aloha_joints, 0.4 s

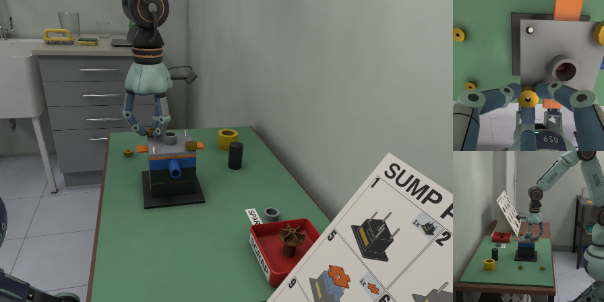R joints -11 7 121 -2 42 131, 362 77 145, 0 1 -100, -47 -88 -1, 20, tips 0 -18 146, 15 9 146, -16 9 146. Torso joints 235. Base. Camera 331 -611 435, 26 86 -45, 96 -26 6
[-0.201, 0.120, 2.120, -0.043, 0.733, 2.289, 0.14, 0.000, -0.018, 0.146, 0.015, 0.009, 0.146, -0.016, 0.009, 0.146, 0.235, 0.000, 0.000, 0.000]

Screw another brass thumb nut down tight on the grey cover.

[-0.196, 0.121, 2.118, -0.031, 0.737, 2.460, 0.17, 0.000, -0.021, 0.146, 0.019, 0.010, 0.146, -0.018, 0.011, 0.146, 0.235, 0.000, 0.000, 0.000]
